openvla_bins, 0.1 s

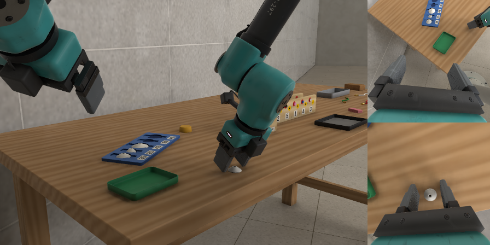R 105 82 775, -28 75 60, 81 -14 56, 48. L -171 -48 486, 4 45 89, 94 28 -18, 94. Camera 282, -1 -97 -23

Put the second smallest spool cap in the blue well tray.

128 128 128 128 128 128 130 128 128 128 128 128 128 255
